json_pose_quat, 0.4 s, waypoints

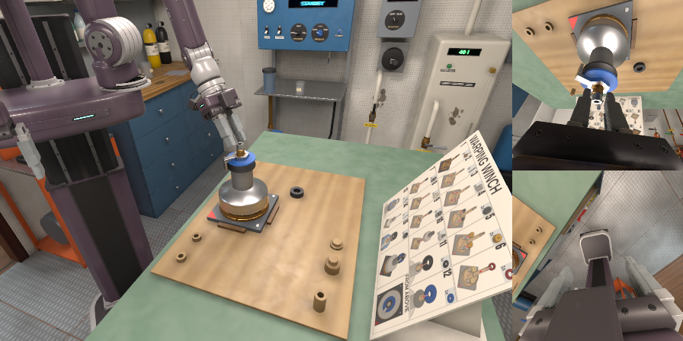R 343 -68 292, 0 0 -100, 0 -100 0, 94. L 312 386 230, 50 15 -85, -28 96 0, 26. Base. Camera 910 112 548, -74 41 -53, 50 87 -3
{"right": {"position": [0.343, -0.068, 0.292], "rotation": [0.001, 1.000, 0.000, -0.001], "gripper": 0.094}, "left": {"position": [0.312, 0.386, 0.230], "rotation": [0.270, -0.136, 0.952, 0.039], "gripper": 0.026}, "base": [0.000, 0.000, 0.000]}

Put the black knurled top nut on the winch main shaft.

{"right": {"rotation": [0.000, 1.000, 0.000, -0.001]}, "left": {"position": [0.316, 0.400, 0.256], "rotation": [0.261, -0.173, 0.949, 0.030], "gripper": 0.055}}
